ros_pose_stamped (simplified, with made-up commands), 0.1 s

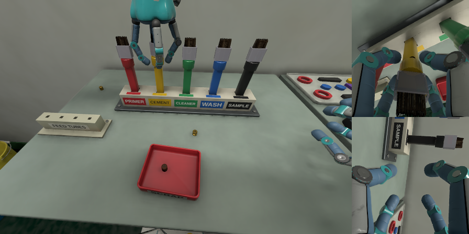R 358 -216 108, 78 56 -27, 56 -46 69, 49, tips 0 -31 123, 32 0 123, 0 32 123, -31 0 123. L 454 129 144, 0 1 -100, 43 -90 -1, 35, tips 0 24 123, 25 0 123, 0 -24 123, -24 0 123. Base. Head 12 46. Camera 155 17 270, 68 15 -72, 22 -98 0
right_pose: {position: {x: 0.3576, y: -0.2163, z: 0.1084}, orientation: {x: 0.605, y: 0.519, z: 0.601, w: 0.053}}
right_gripper: {position: 0.0494}
right_thumb: {thumb_x: 0.0000, thumb_y: -0.0313, thumb_z: 0.1234}
right_index: {index_x: 0.0320, index_y: 0.0000, index_z: 0.1231}
right_middle: {middle_x: 0.0000, middle_y: 0.0315, middle_z: 0.1234}
right_ring: {ring_x: -0.0314, ring_y: 0.0000, ring_z: 0.1229}
left_pose: {position: {x: 0.4537, y: 0.1289, z: 0.1441}, orientation: {x: -0.976, y: -0.218, z: -0.002, w: 0.007}}
left_gripper: {position: 0.0354}
left_thumb: {thumb_x: 0.0000, thumb_y: 0.0245, thumb_z: 0.1231}
left_index: {index_x: 0.0247, index_y: 0.0000, index_z: 0.1229}
left_middle: {middle_x: 0.0000, middle_y: -0.0244, middle_z: 0.1232}
left_ring: {ring_x: -0.0245, ring_y: 0.0000, ring_z: 0.1229}
base: {forward: 0.0000, left: 0.0000, turn_left: 0.000}
head: {pan: 0.218, tilt: 0.802}

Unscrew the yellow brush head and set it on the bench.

right_pose: {position: {x: 0.3576, y: -0.2163, z: 0.1085}, orientation: {x: 0.605, y: 0.519, z: 0.601, w: 0.053}}
right_index: {index_x: 0.0323, index_y: 0.0000, index_z: 0.1228}
right_middle: {middle_x: 0.0000, middle_y: 0.0317, middle_z: 0.1229}
right_ring: {ring_x: -0.0309, ring_y: 0.0000, ring_z: 0.1228}
left_pose: {position: {x: 0.4538, y: 0.1294, z: 0.1445}, orientation: {x: -1.000, y: 0.025, z: -0.002, w: 0.006}}
left_gripper: {position: 0.0356}
left_thumb: {thumb_x: 0.0000, thumb_y: 0.0240, thumb_z: 0.1232}
left_index: {index_x: 0.0242, index_y: 0.0000, index_z: 0.1228}
left_middle: {middle_x: 0.0000, middle_y: -0.0245, middle_z: 0.1231}
left_ring: {ring_x: -0.0242, ring_y: 0.0000, ring_z: 0.1228}
